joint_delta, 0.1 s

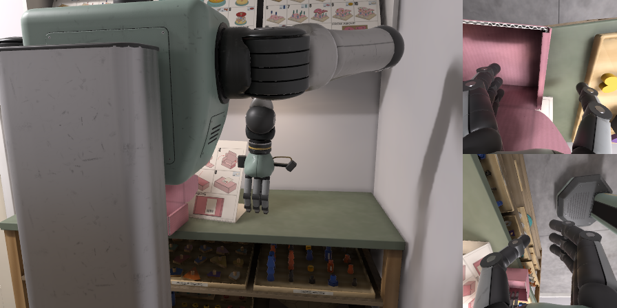R joints 99 41 -112 131 -71 -9 -1, 399 -160 165, 7 3 -100, -100 2 -7, 30, tips 0 -25 145, 23 23 147, 0 23 147, -23 23 147. L joints 87 45 -115 77 -57 3 27, 605 345 65, 10 -5 -99, 13 99 -4, 121, tips 0 70 145, 23 -68 147, 0 -68 147, -23 -68 147. Torso joints 861. Base. Camera -551 -300 508, 95 21 -21, 21 -98 -2

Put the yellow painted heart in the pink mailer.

R499499499500501498501501t500500501i500500500m500500500r500500500 L551532493543471509505501t500500500i500501500m500500500r500500500 T501 B500500500
